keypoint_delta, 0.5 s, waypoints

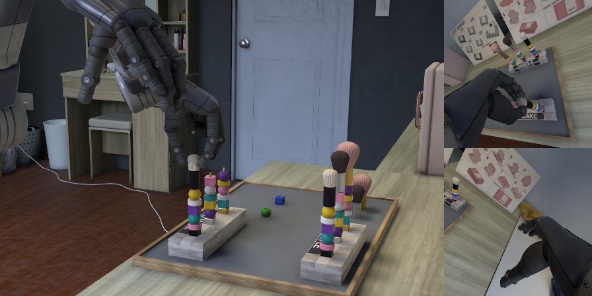R -102 100 703, 0 100 0, 92 0 -38, 96, tips 15 -12 123, 21 106 124, 4 106 125, -13 107 122, -28 104 102. L -42 232 961, 0 100 0, -100 0 -1, 14, tips 15 -31 124, 24 -60 126, 6 -60 125, -10 -40 65, -21 -39 59. Base. Camera 1198, 0 22 98, 100 -1 0

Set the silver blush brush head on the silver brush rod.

R500500500 L500501500517499512483500488t501487497i498508498m500505498r500500495l500500496 B500500500
